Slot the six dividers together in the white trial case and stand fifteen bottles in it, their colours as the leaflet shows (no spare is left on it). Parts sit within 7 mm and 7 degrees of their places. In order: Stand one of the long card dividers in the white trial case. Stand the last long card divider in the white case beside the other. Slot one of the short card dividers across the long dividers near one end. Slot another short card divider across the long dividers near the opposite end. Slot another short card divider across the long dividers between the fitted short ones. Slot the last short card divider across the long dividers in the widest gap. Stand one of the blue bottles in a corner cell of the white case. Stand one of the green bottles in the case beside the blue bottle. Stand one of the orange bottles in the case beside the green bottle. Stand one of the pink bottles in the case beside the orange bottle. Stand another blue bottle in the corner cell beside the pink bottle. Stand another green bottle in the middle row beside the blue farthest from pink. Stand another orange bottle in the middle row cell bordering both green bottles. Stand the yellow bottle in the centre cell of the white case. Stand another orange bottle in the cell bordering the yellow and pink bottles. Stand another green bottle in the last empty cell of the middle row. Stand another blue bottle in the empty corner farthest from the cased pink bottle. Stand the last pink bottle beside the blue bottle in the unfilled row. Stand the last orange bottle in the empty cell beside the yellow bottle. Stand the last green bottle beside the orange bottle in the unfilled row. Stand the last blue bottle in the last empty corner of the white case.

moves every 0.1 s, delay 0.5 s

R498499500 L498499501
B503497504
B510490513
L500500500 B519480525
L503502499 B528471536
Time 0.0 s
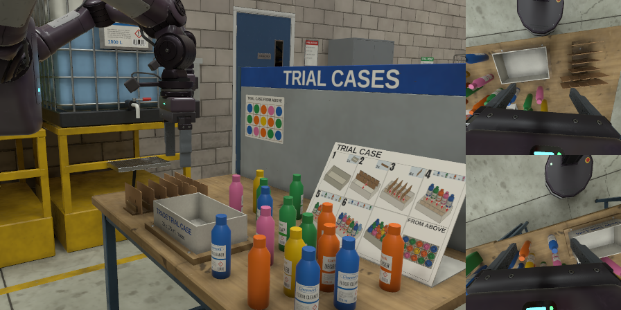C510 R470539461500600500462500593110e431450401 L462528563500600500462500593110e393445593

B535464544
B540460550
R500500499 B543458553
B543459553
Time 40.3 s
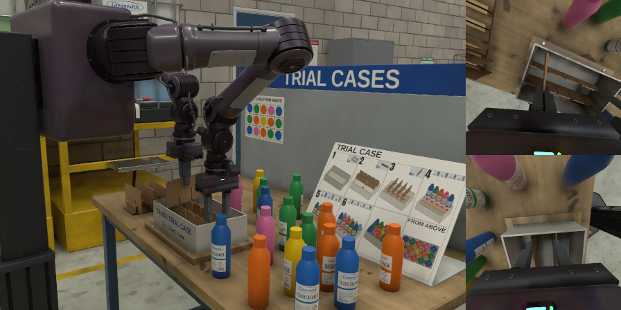C510 R489592518500600500418500443042e526481469 L463578555500600500576500436002e415472598

L499517499
L500516500500500499500
L499515499
L499513499
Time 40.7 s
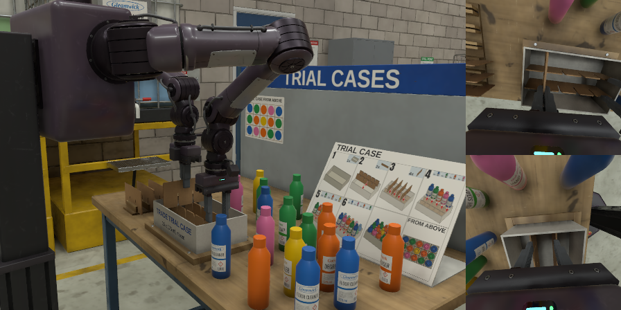C510 R489592518500600500418500443042e526481469 L464580555500600500559500419002e417471597

L499510499
L499505500
hold
hold
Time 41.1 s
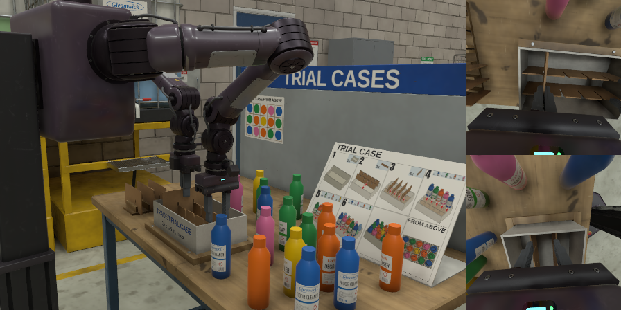C510 R489592518500600500418500443042e526481469 L464587555500600500557500418002e418475596

hold
L500510499
L500519499
L500518500
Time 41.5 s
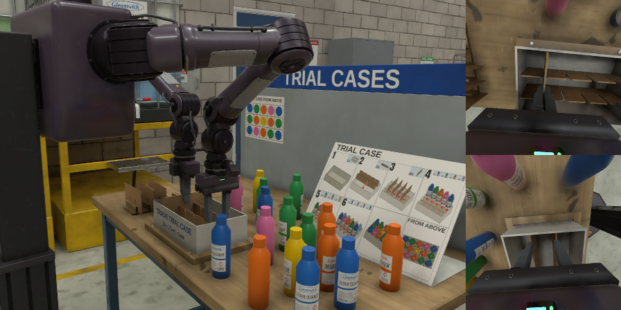C510 R489592518500600500418500443042e526481469 L463591555500600500557499418002e419478596

L499511500500500500516
L499505499
hold
hold
hold
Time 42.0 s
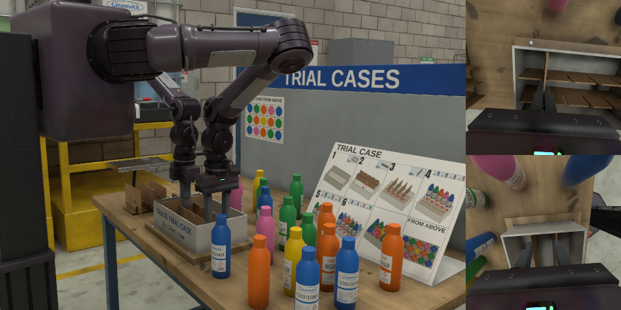C510 R489592518500600500418500443042e526481469 L463596555500600500557500418002e420481595

hold
R499501498 L499497500
R499490498 L499484500
R500476498499499500500 L499469500500501500500
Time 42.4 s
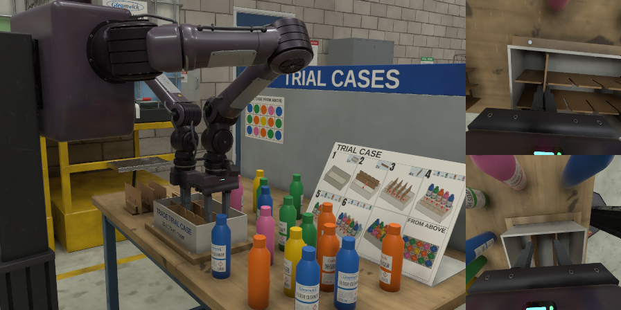C510 R489592518500600500418500443042e526481469 L464598555500600500557500418004e421483595

R503462498498495498500e498474496 L499457499500507500500e493470502
R509455497496490497500 L498451499500513500508e491464500
R524460496495487496500 L497451502500517500500
R539472493495486496500 L495454506500518500500
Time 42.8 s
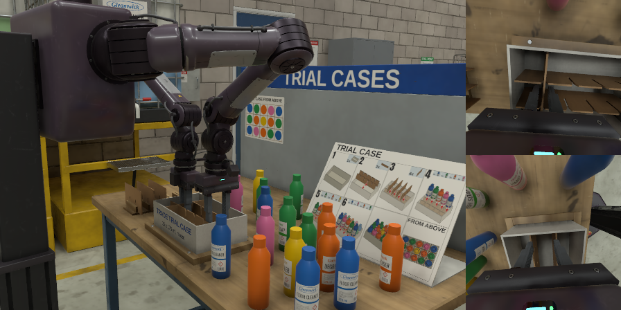C510 R489592518500600500418500443042e526480469 L463598555500600500557500418018e420481595

R548484492496487496500 L493460511500518501500
R551492492497488496500 L490466516500519501500
R552495492497489496500e499493489 L486473523500519500500
R551495492497489496500 L482479528500518500500
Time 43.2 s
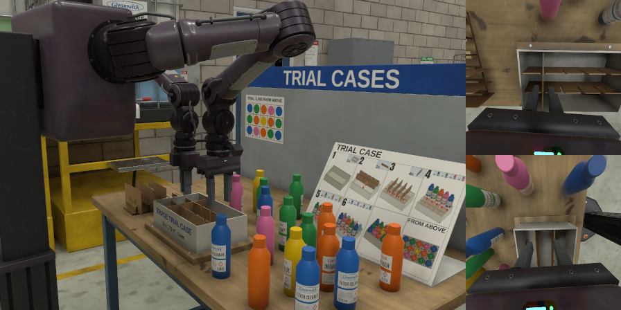C510 R491577517502600497423500437042e525471467 L464581555500600500548500412018e417470596

R549495493497489496500 L478485535500518500500
R545496493497490496500 L475490540500518500500e461492507
R534496494499493496500 L474493543500518500500e461501508
R521497496500495497500 L474495544500518500500e461510509
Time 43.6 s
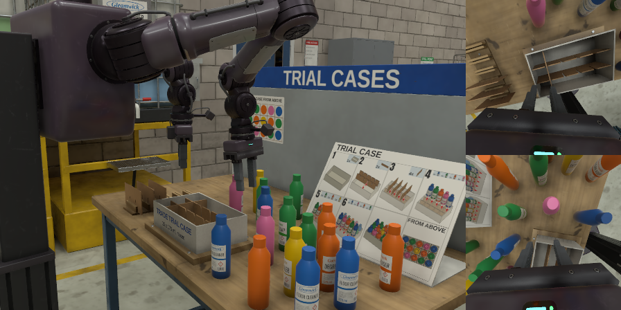C510 R512569514509599493437500422042e525464458 L461563560500600500521500402026e407458598

R509499498 L473497544501518500500e463510506
R502499500 L473498542501519500500e469508502
L476503537500519501500e475513503
L480510532500519501500e482516504
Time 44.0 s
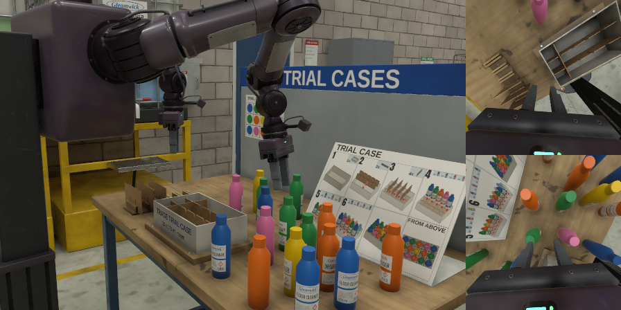C510 R536567511517598490451499413042e525462453 L450555577501600500489500401026e385453602

L484518526501519500500e489516504
L488524521501518500500e494518505
L491532514501518500500e500523506
L494539508500519500500e503528507
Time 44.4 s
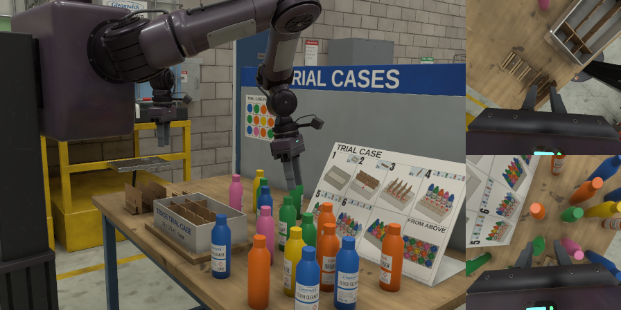C510 R540567510518598491454500411042e525462452 L440554595500600500465500406026e371457604

L497544504500518500500e506530507
L499544501501516499500e510527505
L499534499501511500500e511519503
Re500500505 L499521498500506500500
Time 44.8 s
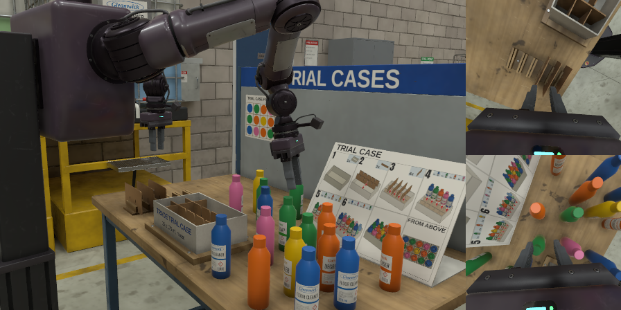C510 R540567511519598491454500411042e525462453 L433562607500600500440500420026e364464605

L500509498e506504501
R499500498500500500500
R499500498
hold
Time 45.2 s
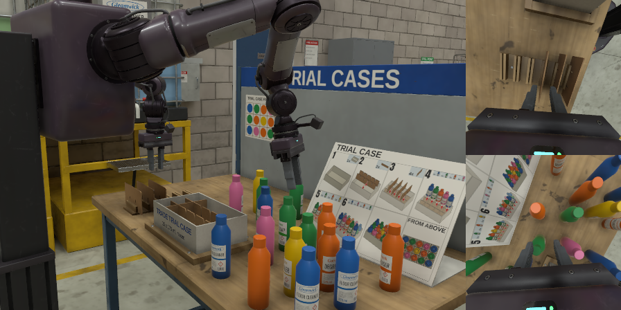C510 R540567511519598491454500411042e525462453 L431581610500600500421500439026e366477608

hold
hold
L499507499
L500515499
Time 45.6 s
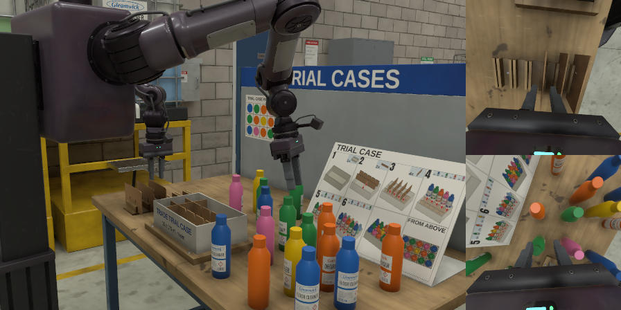C510 R540567510519598491454500411042e524462452 L431587610500600500418499443026e368479608

L500518499e506512502
Re501500504 L500517499e504515501
L498515499
L499511499
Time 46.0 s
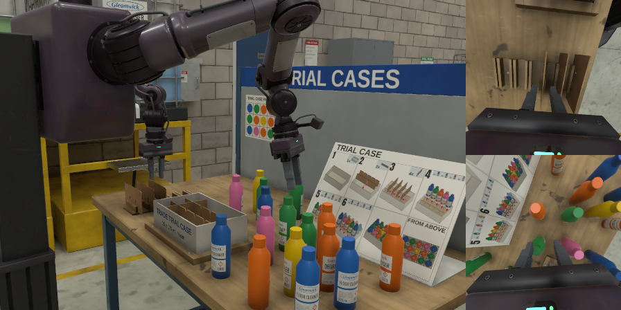C510 R540567511519598491454500411042e524462452 L432587610500600500418500443026e368479608

L500505499
hold
hold
L499499499501500500474
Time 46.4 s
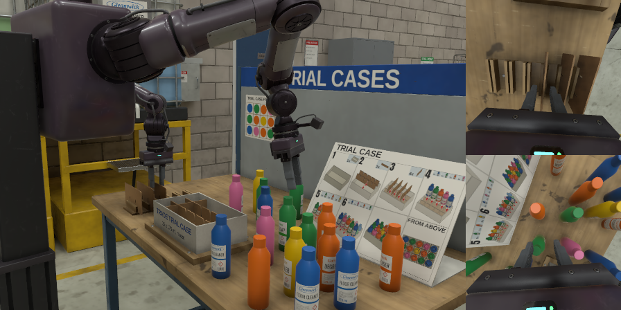C510 R540567511518598490454500411042e525462453 L432595610500600500418499443026e369484609

hold
hold
hold
hold
hold
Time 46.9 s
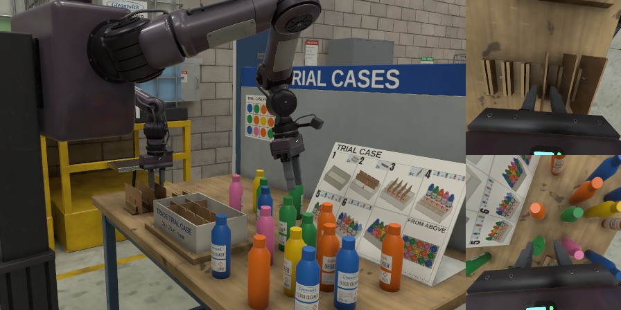C510 R540567510519598491454500411042e525462453 L432598610500600500418500443026e370486609

L499497499
L499485499
L501472497500498500500
L507465487500492500500
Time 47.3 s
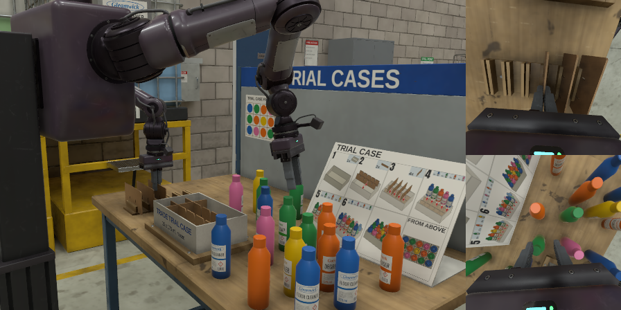C510 R540567511519598491454500411042e525462453 L432598610500600501418500443002e370486609

L513466475500487500500
L519471466500485500500
L524476461500484500500
L525480459500484500500
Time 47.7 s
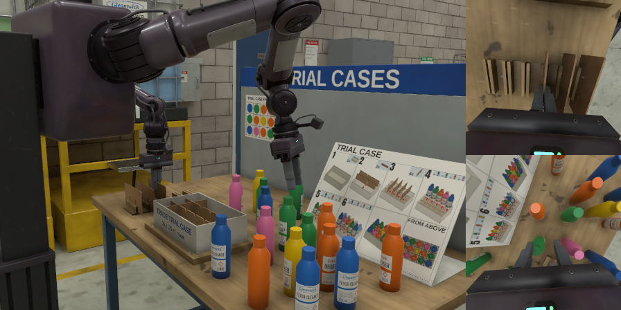C510 R540567511518598490454500411042e525462453 L432595610500600500418500443002e369485609

L524482458499485500500e534493499
L524483457499484500500e539488496
L525483457500484500500e543483493
L525486457500484500500e546479488
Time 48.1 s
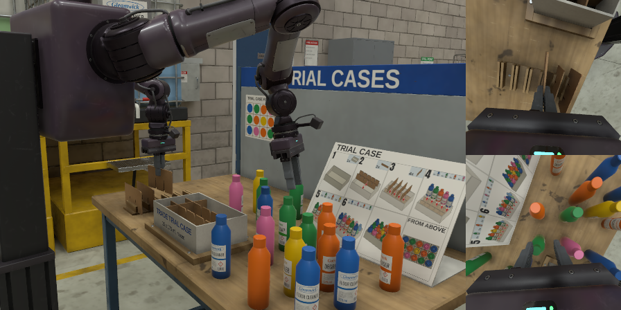C510 R540567511519598490454500411042e525462453 L437581600500600501429501430002e370481609

L526488457500484500500e546483485
L526490456500484499500e545486481
L525491456500484499500e543490479
L525493457500484500500e542500478
